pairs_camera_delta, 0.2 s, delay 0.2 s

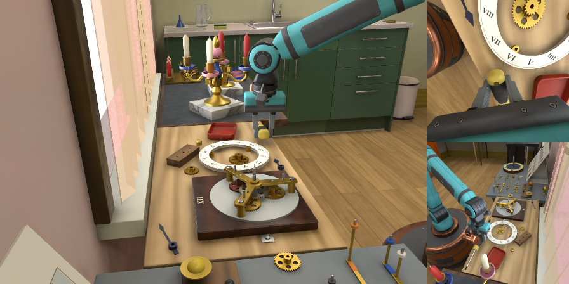R 145 -26 1030, 3 90 44, -100 2 2, 32. Camera 417, -3 -92 -39

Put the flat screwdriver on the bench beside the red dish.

position x=+1 y=+18 z=+4 rotation rx=-3.0 ry=+0.2 rz=+0.3 grip=-3
